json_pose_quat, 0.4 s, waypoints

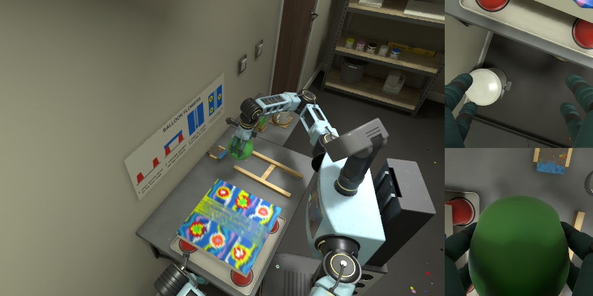R 416 -306 208, 17 -3 -99, -26 -97 -1, 73, tips 19 -44 131, 19 45 131, -19 47 131, -19 -47 131. L 497 288 151, 0 -29 -96, -100 0 0, 100, tips 19 58 131, 19 -58 131, -19 -58 131, -19 58 131. Base. Camera 320 574 1095, 14 -69 -71, -98 -19 -1
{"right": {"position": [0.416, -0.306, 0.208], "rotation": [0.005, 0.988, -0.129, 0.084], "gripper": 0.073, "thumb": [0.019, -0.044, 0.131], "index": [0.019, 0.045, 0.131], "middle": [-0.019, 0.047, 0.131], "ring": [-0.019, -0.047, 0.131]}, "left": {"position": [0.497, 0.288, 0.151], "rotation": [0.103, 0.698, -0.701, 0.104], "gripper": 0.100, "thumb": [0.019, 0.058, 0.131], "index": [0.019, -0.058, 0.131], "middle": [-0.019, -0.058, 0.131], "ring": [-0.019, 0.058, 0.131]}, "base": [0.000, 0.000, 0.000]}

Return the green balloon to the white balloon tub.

{"right": {"position": [0.436, -0.443, 0.186], "rotation": [0.015, 0.984, -0.155, 0.086], "gripper": 0.060, "thumb": [0.019, -0.040, 0.131], "index": [0.019, 0.039, 0.131], "middle": [-0.019, 0.041, 0.131], "ring": [-0.019, -0.041, 0.131]}, "left": {"index": [0.019, -0.057, 0.131]}}
